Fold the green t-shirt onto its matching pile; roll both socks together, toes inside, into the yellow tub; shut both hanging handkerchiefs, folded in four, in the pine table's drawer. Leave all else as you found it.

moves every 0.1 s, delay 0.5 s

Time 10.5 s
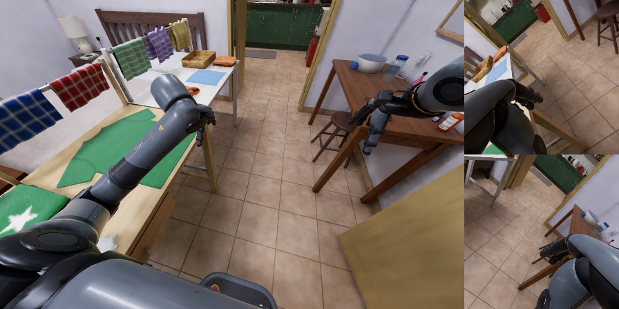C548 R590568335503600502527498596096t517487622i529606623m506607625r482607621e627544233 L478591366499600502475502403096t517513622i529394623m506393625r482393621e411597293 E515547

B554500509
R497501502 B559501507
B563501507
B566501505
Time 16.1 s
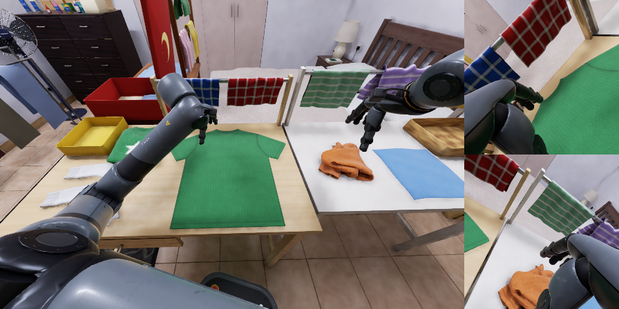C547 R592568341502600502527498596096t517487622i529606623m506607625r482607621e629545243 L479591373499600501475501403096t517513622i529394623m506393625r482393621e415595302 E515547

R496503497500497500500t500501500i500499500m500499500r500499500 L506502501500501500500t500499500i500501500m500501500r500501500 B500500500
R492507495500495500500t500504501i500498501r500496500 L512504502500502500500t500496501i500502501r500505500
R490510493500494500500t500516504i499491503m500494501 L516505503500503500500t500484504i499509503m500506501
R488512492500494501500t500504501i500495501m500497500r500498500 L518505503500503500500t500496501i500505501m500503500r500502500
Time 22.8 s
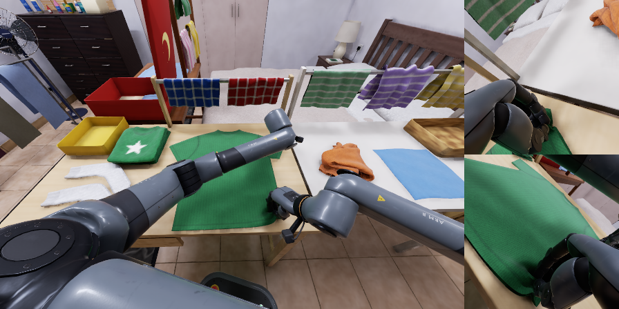C547 R539625309500600500464500593000t518545618i525560623m506561622r486563621e626571243 L557625385500600500447500415000t518454618i525440623m506440622r486438621e469589317 E515547

R499500502t502517492i499488495m500495498r500499500 Lt502486494i499508497m500505498r500501500
R499500502t503519491i499486495m500495499r500499500 Lt502481492i499511496m500506498
R500501502t504520490i499485494m500494498r500498500 Lt503481491i499513495m500505498
R500500502i499484494 Lt503484492i499513495m500505498r500502500
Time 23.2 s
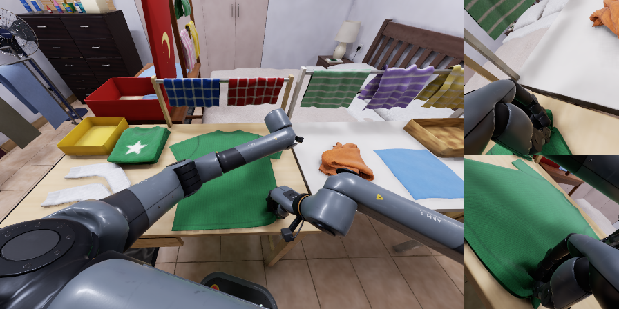C547 R538625310500600500464500593000t518543620i524558623m506560623r486558621e625571243 L557625385500600500447500415000t518458620i524442623m506441624r486443621e469589317 E515547

R499500501t504519490m500493498r500498500 Lt504485492i499515494m500505498
R499501501i499487494m500492497r500498500 Lt504485492r500502500
Rt504517491 Lt504484492m500505499r500502500
Ri499486494m500492497r500498500 Li499516493
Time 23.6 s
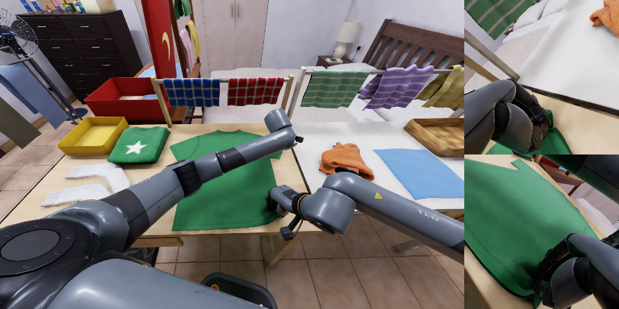C547 R538625311500600500464500593000t517546619i524557623m506557622r487556621e625572244 L557625385500600500447500415000t517450617i524444623m506445622r487444621e469589317 E515547

Lt504484491m500505498r500502500
Lt504483491i499517493m500506497
Rt504518491m500491497
Ri499485493
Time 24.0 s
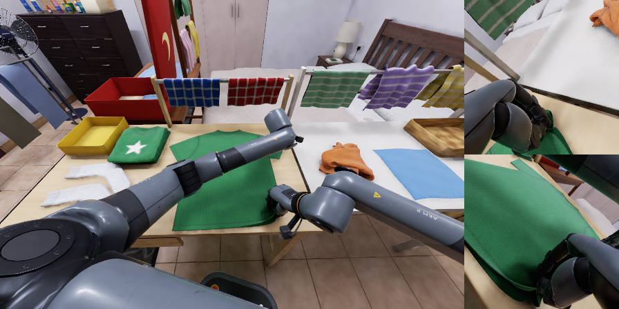C547 R538625311500600500464500593000t517550618i524553623m506557623r487554621e625572245 L557625385500600500447500415000t516449618i524444623m506447622r487446621e469589317 E515547

Ri499484493 Li499518492m500507497r500501500
Rt504519490m500491496r500499500
Lt504482490
Ri499483492m500490496r500499500
L499500500
R499499500500500498500t505520489r500499500 L498496500500500498500
R498497499500500497500 L496492500500500496500
R497494499500500496500 L493487500500500496500
R497491498500500496500 L491482499500500496500
R497491498500500496500 L490480499500500496500
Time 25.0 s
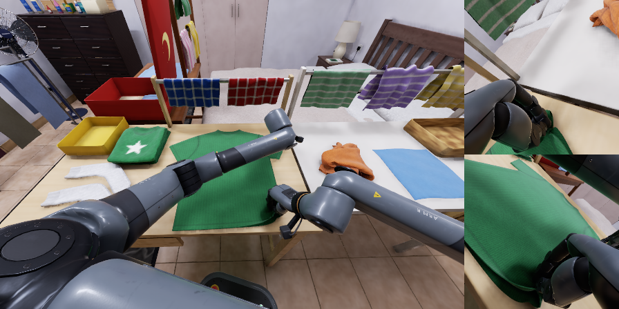C547 R538625311500600500464500593000t516550619i524554624m506556624r487551621e625572245 L557625385500600500447500415000t517448618i524444624m506447623r487449621e469589317 E515547

R496491498500499496500 L489481499500500496500
R494492498500499495500 L488482500500500496500
R493492499500500494500 L487483500500500495500
R492492499500500494500 L484483500500500494500
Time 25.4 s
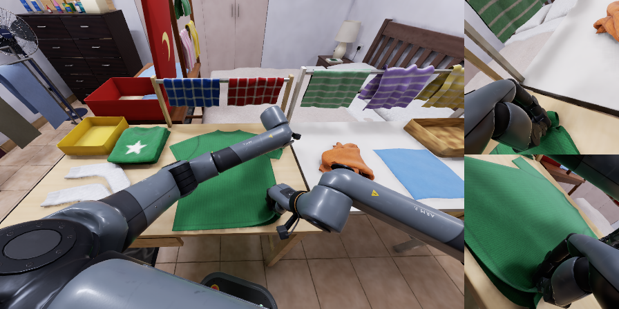C547 R537623311505600500464501593000t516550619i524554624m506557625r487551621e624572247 L555621385505600500448503415000t517448618i524444624m506447623r487449621e465590317 E515547

R491492499500500494500 L483483500500500494500
R490493500500500494500 L481483499500500495500t503489494i499514494m500505498
R490493500500500494500 L481483499500500495500t502496498i499509497m500502500
R490494499500500494500e486506520 L480486500500500495500t500504501i500505499m500500501
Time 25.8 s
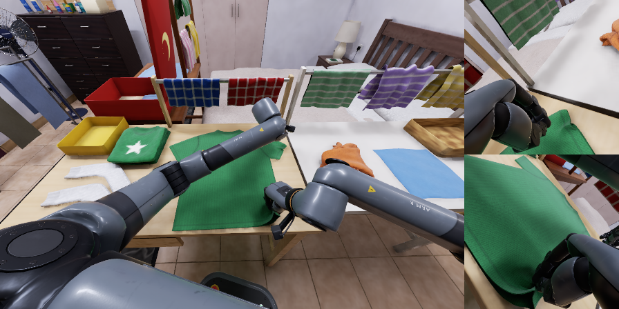C547 R536619310512599500464504593000t516550619i524554624m506557625r487551621e623572252 L550613385511599500448506415000t517448618i524444624m506447623r487449621e459591317 E515547

R490494499500500494500 L479488500500501494500t499511503i500500501m500497502
R489495499500500494500 L478488499500501493500m500497501
R488496499500500494500 L475489499500500493500
R487496499500499494500 L473491499499500493500
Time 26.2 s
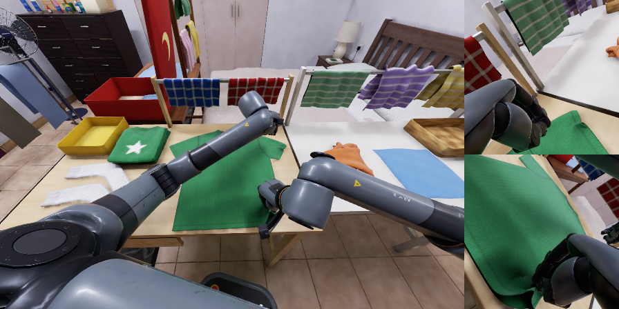C547 R532616310520598500465507593000t516550619i524554624m506557625r487551621e618573261 L543605385520598501449511415000t517449619i524444624m506447623r487449621e452593316 E515547

R487495499500499494500e481492524 L472492500499500493500t500503501i500504500m500504500
R488496499500500493500e480488525 L473492500500500493500t500502501
R489497499501500493500e480488522 L477493499500500493500t500501501
R491498499501500494500e483488518 L483495499500500492500i500502499
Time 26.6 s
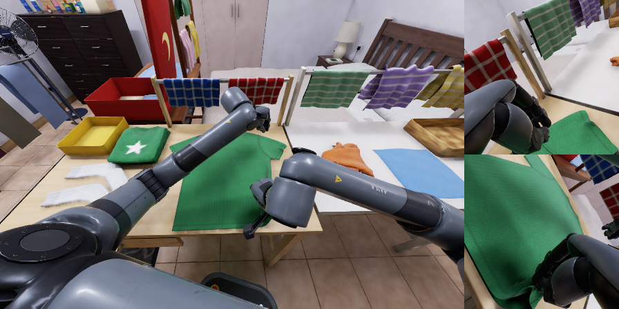C547 R528613310529596500466510593000t516550619i524554624m506557625r487551621e611575270 L534599385530596501449517415000t516458621i524443625m506445625r487449621e443596313 E515547

R495499499500500495500e486489514 L488498500500500493500t501499501
R498499499500500497500 L494499500t501498501i500501500
R499500500500500499500 L499499500500500499500t501497501i500501500
Lt501494498i500504498m500502499
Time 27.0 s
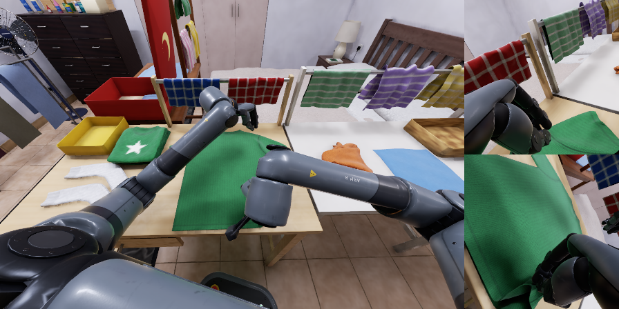C547 R523612309538592501467513593000t516550619i524554624m506557625r487551621e603572281 L522596384540592501452522415000t516461622i524446625m506448625r487449621e434599309 E515547

Lt503481492i499512495m500506497
Lt503479491i499513495
Lt502489496i499508497m500503498
Lt501496498i500504498m500501499
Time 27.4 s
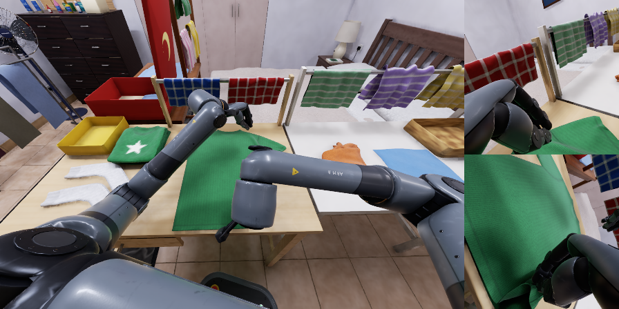C547 R521611309544590501467515593000t516550619i524554624m506557625r487551621e598568287 L518594384547588501453526415000t516461624i524447625m506449625r487449621e430601305 E515547

L502500500501504502500t501498499i500502499m500499500r500499500
L504501500502509505500t500501500i500499500m500498501r500498500
L507503500503511507500t500508500i501490501m500491500r499492500
L510505500503511507500t500504500i500496500m500496500r500496500
L514506500503512507500t500508500i501492500m500493500r499493500
L516507500503512507500t500504501i500497500m500497501r500497500
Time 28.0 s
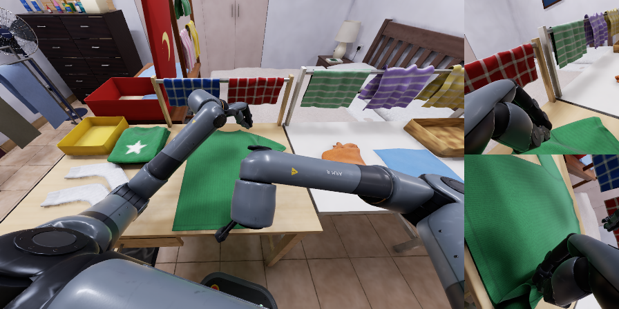C547 R521611309544590501467515593000t516550619i524554624m506557625r487551621e597568287 L518594384547588501454526415000t516458623i524449625m506450624r487449621e430601305 E515547

L518509499503511507500t501508501i501492500m500492500r499492500
L520510499503511507500t501503500i500498500m500497500r500497500
L522511499503512506500t501506500i501495500m500493500r499493500
L523512499502512506500t500501500i500499500m500499500r500499500
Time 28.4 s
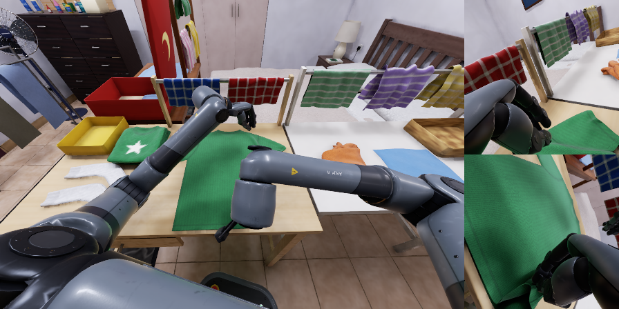C547 R521611309544590501468515593000t516550619i524554624m506557625r487551621e597568287 L521596384539592498439524424004t516463623i524442625m506443624r487443621e431597309 E515547

L523513499503511507500t500506500i501494500m500494500r499494500
L523513499503511507500t500501500i500499500m500499500r500499500
L521513499503511507500t500506500i501494500m500494500r499494500
L521513498503511506500t500501500i500499500m500499500r500499500
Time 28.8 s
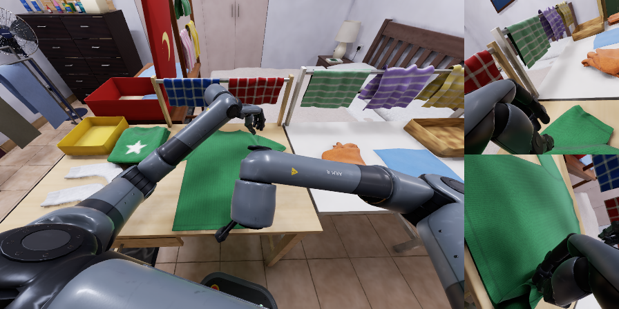C547 R521611309544590501468515593000t516550619i524554624m506557625r487551621e597568287 L529600384528596496424520438017t517470623i525436625m506437624r486437621e436593314 E515547

L519513499503511506500t500506500i501494500m500494500r499494500
L517513499503512507500t500501500i500499500m500499500r500499500
L515512499503512507500t500506500i501494500m500494500r499494500
L513511499503511506500t500509500i501491500m500491500r499491500
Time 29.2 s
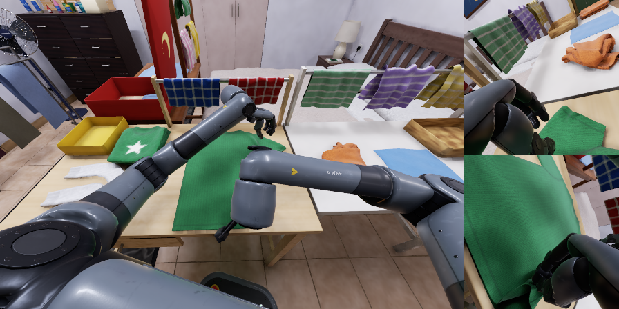C547 R521611309544590501468515593000t516550619i524554624m506557625r487551621e597568287 L538606384517598496413513453025t517474623i525432625m506432625r486432621e445588319 E515547

L510512499502507504500t500509500
L507513499
L505513500
L505513500
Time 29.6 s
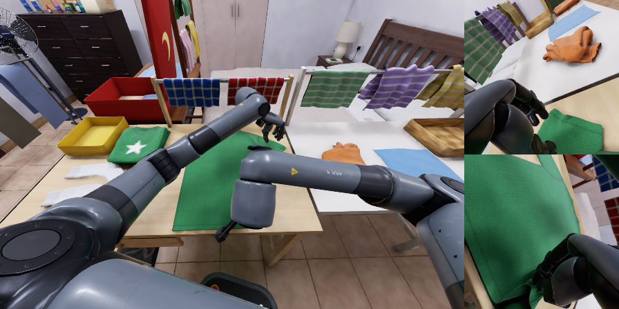C547 R521611309544590501468515593000t516550619i524554624m506557625r487551621e597568287 L546612383506600498405505470034t517478623i526428625m506428625r485427621e454584322 E515547

L505512499
L503510499
L501508499
L500506500
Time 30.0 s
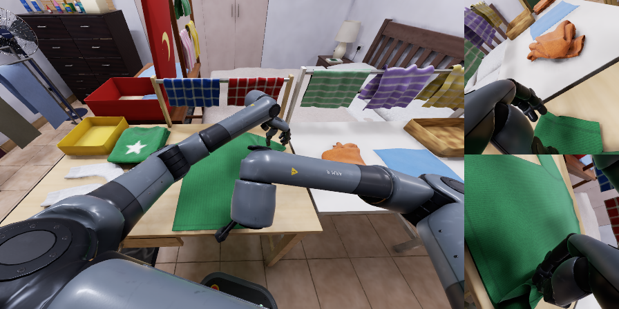C547 R521611309544590501467515593000t516550619i524554624m506557625r487551621e597568287 L551617383500600500402500481051t517487623i527419625m506419625r484419621e460581323 E515547

L500505500
L500504500
L500503500
L500502500
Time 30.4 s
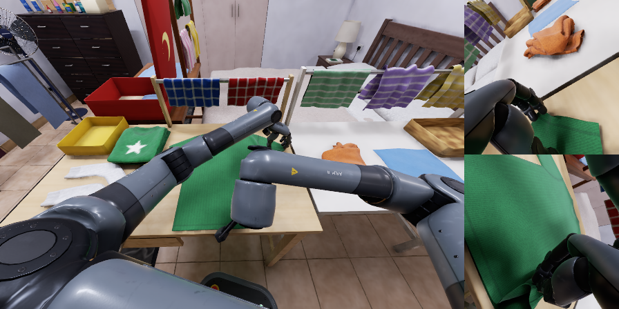C547 R521611309544590501467515593000t516550619i524554624m506557625r487551621e597568287 L553622383500600500402500481052t517487623i527419625m506419625r484419621e462583322 E515547

L500502500
hold
hold
L500502500500500499500
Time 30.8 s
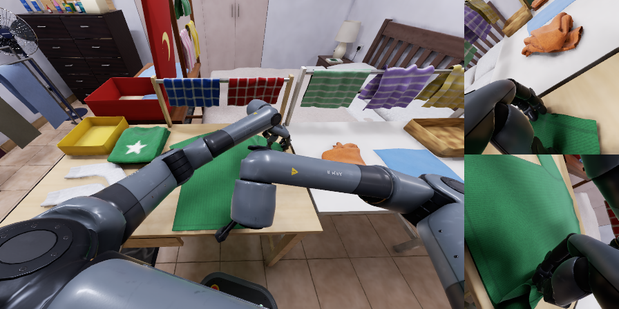C547 R521611309544590501467515593000t516550619i524554624m506557625r487551621e597568287 L553625383500600500402500481052t517487623i527419625m506419625r484419621e463583321 E515547

L499502500501500497500t500498500i500502500m500502500r500502500
L498502500t500493500i500503500r501506500
L498503500t501486499i500507499m500503499
L498503500t502475496i499512498m500506499r500505500
L498503500t503467491i499518496m500510498r500504500
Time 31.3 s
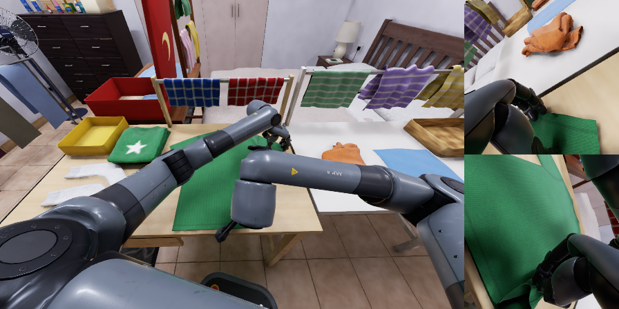C547 R521611309544590501468515593000t516550619i524554624m506557625r487551621e597568287 L553625383501600500402501481052t517488623i527419625m506419625r484419621e463584321 E515547

L498502499i499515497m500510498r500505500
L498500499t501491498i499507499m500507499r501507500
L498500500t499505503i500500501r501507500
L498500500t499507504i500499501m500502501r501506500
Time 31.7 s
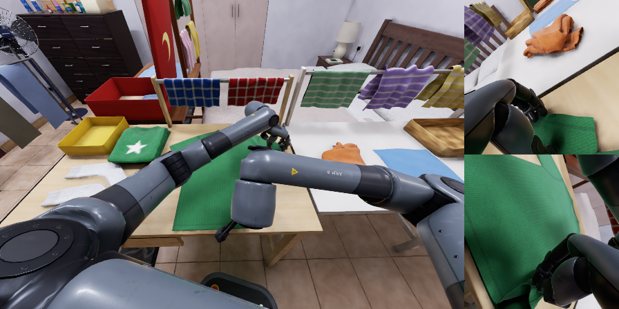C547 R521611309544590501468515593000t516550619i524554624m506557625r487551621e597568287 L553625383503600501402503480040t517480623i526425624m506422624r485424621e461585321 E515547

L498500500t499509503i500497501m500500501r500502500
L497500499t499512504i500496502m500499502r500499500
Lt499514504i500495502r500497500
L498501500t499509503i500498501m500501501r500500499
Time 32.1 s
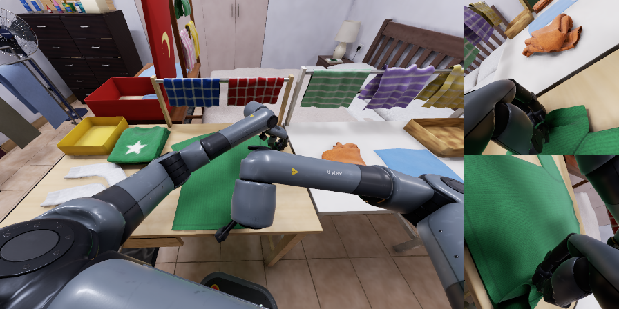C547 R521611309544590501467515593000t516550619i524554624m506557625r487551621e597568287 L552626382503600501402503480003t519455617i525439622m506433622r485431621e460585321 E515547

L497502500t500501501m500501500r500505500
Lt500493498i500504499m500502499
L497503499t501485496i499508498m500504499
L498502499t502479492i499512496m500506498
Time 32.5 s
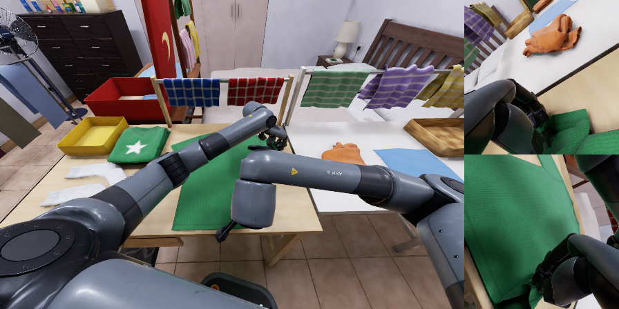C547 R521611309544590501467515593000t516550619i524554624m506557625r487551621e597568287 L551625382503600501402503481015t518465622i525435624m506432624r486434621e459586320 E515547

L498501499t503476489i499514495m500508497r500501500
Lt503481491i499513496m500507498r500502500
L498500500t503482491i499514495
L498500500t503482491i499515495m500504499r500503500
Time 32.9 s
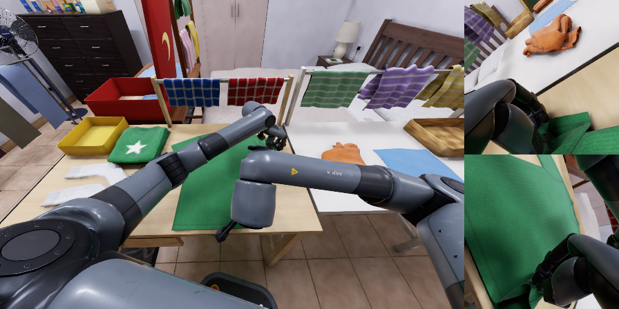C547 R521611309544590501467515593000t516550619i524554624m506557625r487551621e597568287 L550625382503600501402503480013t517465622i525436624m506434624r486437621e458586321 E515547

L498501500t504481490i499517494m500505498r500503500
L498501500
L497501499t504481490m500506498r500502500
L497501499t504480490i499518493
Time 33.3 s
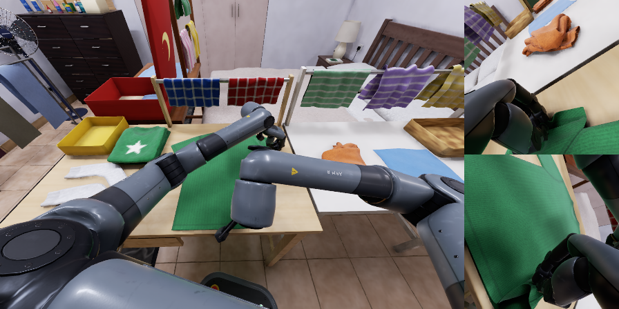C547 R521611309544590501467515593000t516550619i524554624m506557625r487551621e597568287 L549625382503600501402503481000t517453619i525440623m506441622r486439621e457587320 E515547

Lr500502500
Lt504479489m500506498
hold
Li498519493
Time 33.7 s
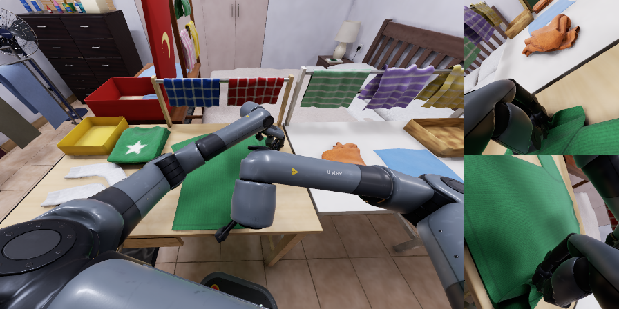C547 R521611309544590501467515593000t516550619i524554624m506557625r487551621e597568287 L548625382503600501402503481000t517453619i525440624m506442622r486442621e457587320 E515547

Lr500501500
Lm500507497
Lt504478488i498519492
hold
Lm500507497
Lr500501500
L499501500i498520492
L498498500500500498500
L497495500500500497500
L495490499500500496500
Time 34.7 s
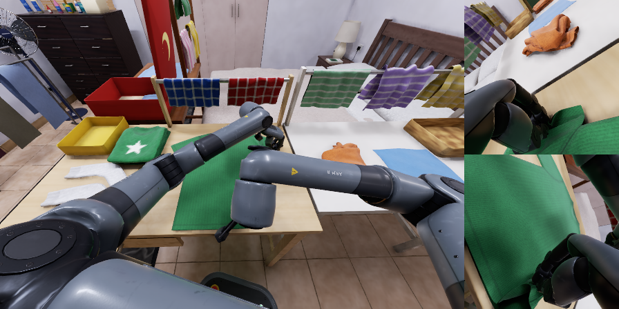C547 R521611309544590501467515593000t516550619i524554624m506557625r487551621e597568287 L548625382503600501402503480000t517452620i525440625m506442623r487445621e456587320 E515547

L494486499500500496500
L493485499500500496500
L492485499500500496500m500507497
L490484499500500495500
L488484499500500494500
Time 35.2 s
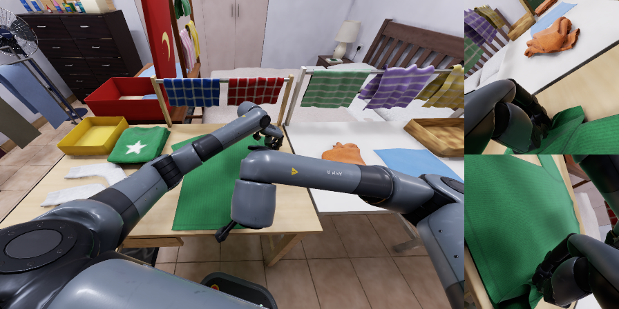C547 R521611309544590501467515593000t516550619i524554624m506557625r487551621e597568287 L547624382506600501402506480000t517453620i525441625m506443623r487446621e454588320 E515547

L486484498499501494500
L484483499500501494500
L483484499500500494500
L482486499500500494500
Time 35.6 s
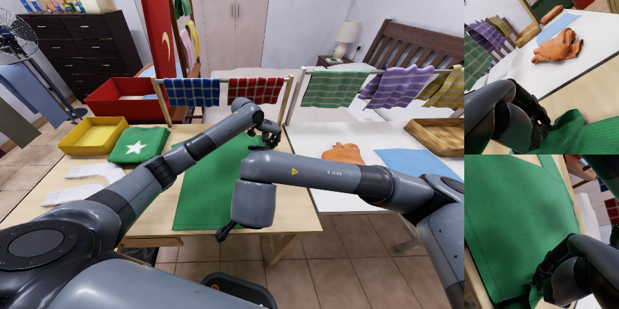C547 R521611309544590501467515593000t516550619i524554624m506557625r487551621e597568287 L543617381513599502403513480000t516453620i525441625m506443623r487446621e450588319 E515547

L480490499500500494500
L480494499499500494500
R498500500e497496503 L477497500499500493500
R495501499e495492506 L475499499500500493500
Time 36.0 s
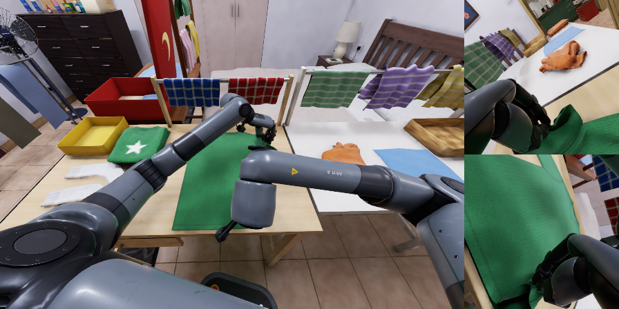C547 R521611309544590501467515593000t516550619i524554624m506557625r487551621e597568287 L537610381522598502404522481000t516453620i525441625m506443623r487446621e443590318 E515547

R492502499e492493507 L472501499500500493500
R490502499e490493508 L471500499500500493500
R489502498e488495508 L471500500500500494500
R490502498e489493508 L474501500500500494500
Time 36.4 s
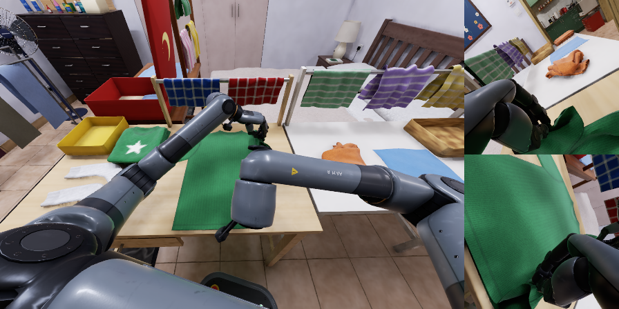C547 R520611309544590501468515593000t516550619i524554624m506557625r487551621e597568287 L529606380531595502407531481000t516452620i525441625m506443623r487446621e435592315 E515547

R492502499e491494506 L480501500500500493500
R494502500e493493505 L487500500500500493500
L494500500
hold
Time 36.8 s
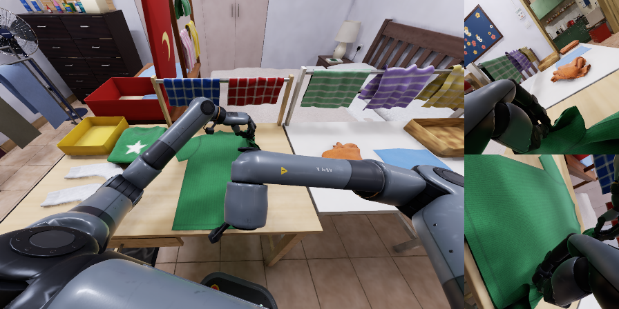C547 R517612309544590501467515593000t516550619i524554624m506557625r487551621e594565290 L517605380541591502411541481000t516452620i525441625m506443623r487446621e427596308 E515547

hold
hold
hold
hold
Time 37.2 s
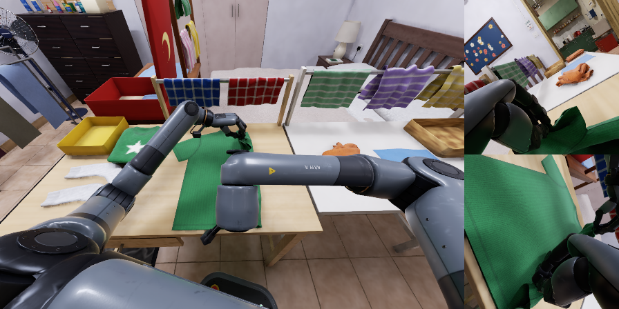C547 R514613308544590501467515593000t516550619i524554624m506557625r487551621e590562293 L509606380550587503415549481000t516452620i525441625m506443623r487446621e422599303 E515547

hold
hold
R498501499500500499500e495496503 L496502499500500498500
R495503499500500498500e490493506 L491505499500501497500
R492505500500500497500e487492508 L485508500500501497500
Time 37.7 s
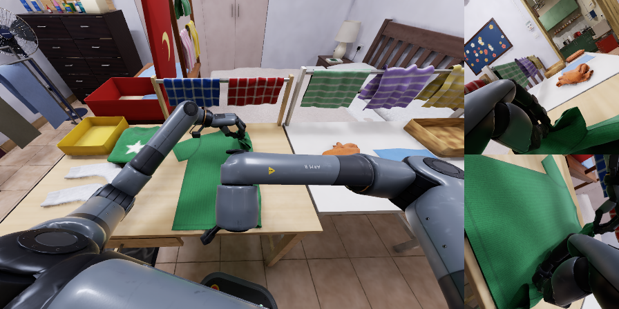C547 R514613308544590501467515593000t516550619i524554624m506557625r487551621e590562293 L509606380550587502415549481000t516452620i525441625m506443623r487446621e422599303 E515547

R491507499e486494507 L481511501500500497500
R491508499500500498500e486494507 L482512500500500497500
R493508499500500498500e487494506 L484512500499500497500
R494507500500500498500e488495505 L487511500
R494507499500500498500e488494505 L489511500500500498500
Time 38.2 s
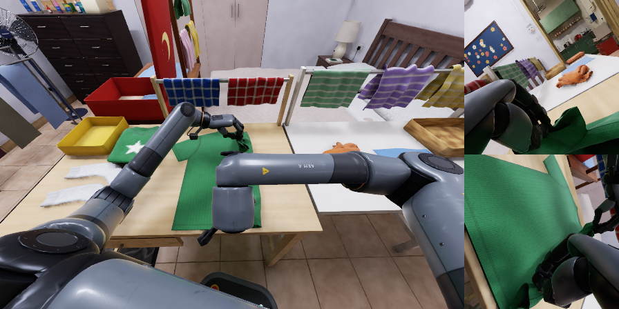C547 R512613308546589501468515593000t516550619i524554624m506557625r487551621e588560294 L507607380552585502416552481000t516452620i525441625m506443623r487446621e421600302 E515547

R495508499e489494504 L491512500
R496508499501500499500e490496503 L492512500500500499500
R497507500501500498500e489496503 L492511500500500498500
R497506500e490493503 L494510500
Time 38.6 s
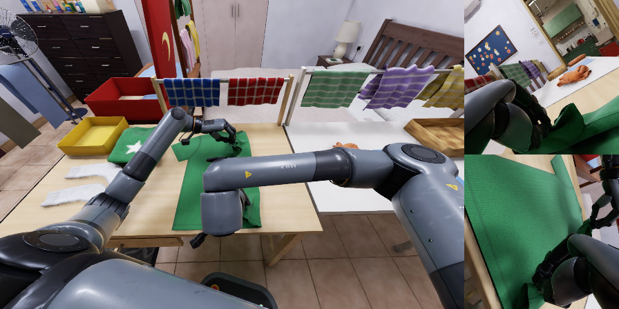C547 R509617308549587501468517593000t516550619i524554624m506557625r487551621e582557297 L499612380556583502419555481000t516452620i525441625m506443623r487446621e419602298 E515547

R497505500500500499500e492492503 L496508500500500499500
R498503500e493493502 L497505500500500499500
R500501499500500499500 L498502500500500499500
hold
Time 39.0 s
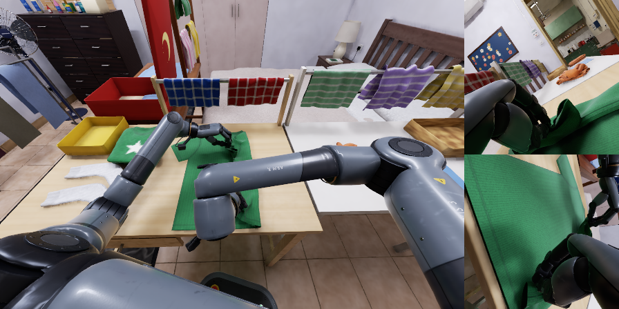C547 R507620308551586501469517593000t516550619i524554624m506557625r487551621e577555299 L495617380558581502420557481000t516452620i525441625m506443623r487446621e418603295 E515547

R500500500
hold
hold
hold
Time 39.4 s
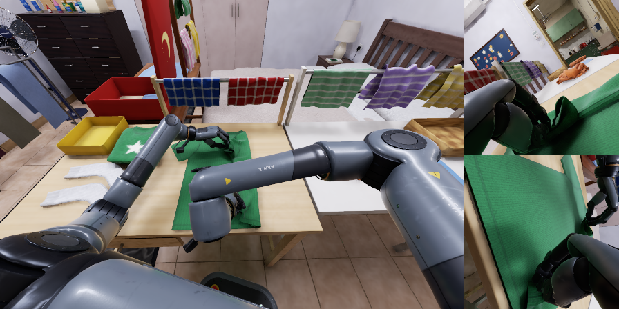C547 R506622308553585502469517593000t516550619i524554624m506557625r487551621e573552301 L494620380560580502421559481000t516452620i525441625m506443623r487446621e418604294 E515547

L500500500500500501500
Rt504514493i499486494m500492496r500501500 L500499500500500502500t504484492i499516494m500506498r500499500
R500500499t502499500i500497498m500498498r499506500 L500499500500500502500t502499499i499507497m500501499r500496500
Rt501487504i500503500m500501499r499508500 L499500500500500503500t501512504i500501500m500498501r499494500
R500500498t501479505i501509501m500507500r499507499 L498500500500500503500t500518504i500495500m500493501r499492500
R499500498t501484504i500505501m500504501r500505500 L498499500500500503500i500497500m500496501r500496500
R499499498t500488502i501508501m500507501r499508500 L498499500500500503500t500512501i501492500m500493500r499493500
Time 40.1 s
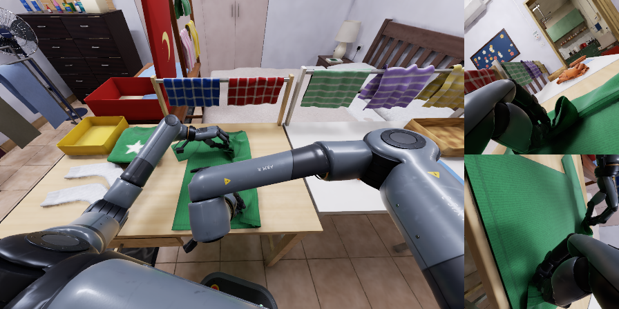C547 R506622308553585502469518593000t516550619i524554624m506557625r487551621e573552301 L493620380559580502421559481000t516452620i525441625m506443623r487446621e418604294 E515547

Rt500497500i500502500m500502500r500504500 L497499500500500502500t500503500i500498500m500499500r500498500
R499499499t500494500i501507500m500506500r499508500e499496501 L497499500500500502500t500505500i501494500m500494500r499494500
R499499498t500499500i500501500m500501500r500502500e496493501 L497500500500500503500t500501500i500498500m500497500r500498500
R499499498t500494500i501506500m500506500r499506500e496493501 L496499500500500503500t500507500i501493500m500492500r499493500
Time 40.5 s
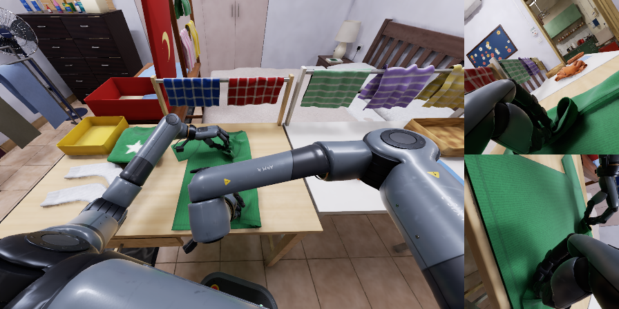C547 R506622307553585502469518593002t517539622i524558624m506559624r486558621e572552301 L493620380556583502419556481006t517462623i525441624m506440624r486440621e418603295 E515547

R499499499t500498500i500502500m500502500r500501500e497498500 L496499500500500503500t500502500i500498500m500498500r500498500
R498498499499500502500t500493500i501507500m500507500r499506500 L495499500500500504500t500505500i500495500m500495500r500495500
R498496499499500504500t500498500i500502500m500501500r500502500 L494499500500500505500t500502500i500498500m500498500r500498500
R497494498500500505500t500495500i500504500m500505500r500505500 L492498499500500506500t500504500i500497500m500497500r500496500
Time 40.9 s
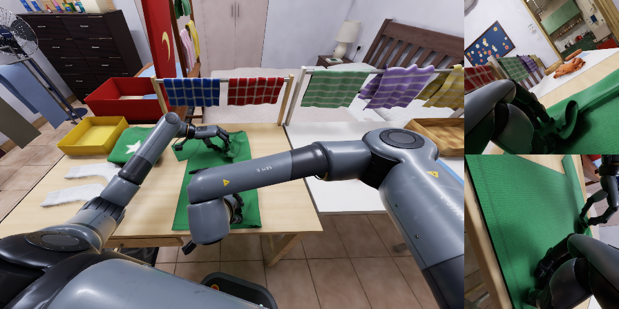C547 R505622307553585502469518593019t517529624i525564625m506565625r486565621e572551301 L491620380553585502417552481021t517472624i525434624m506435624r486434621e416602295 E515547

R496493498500500506500t500498500i500501500m500501500r500502500 L490498499500500506500r500498500
R494492499500500506500t500497500i500503500m500504500r500503500 L488498500500500506500t500503500i500498500m500498500r500498500
R494492499500500505500m500501500 L488497500500500506500i500498500m500498500r500498500
R495492499500501505500t500498500i500503500m500502500r500502500 L488497500500500506500t500502500i500498500m500498500
